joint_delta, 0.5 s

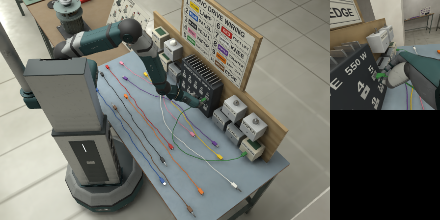R joints 99 57 107 -44 70, -2 -637 956, 47 -66 -59, -84 -54 -7, 2, tips 15 35 124, 17 60 125, 6 45 62. Torso joints 766. Base. Camera -945 -398 2158, 59 -3 -80, -4 -100 0

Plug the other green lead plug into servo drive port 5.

R491506479517499498t504527488i504472487m500500500 B500500500
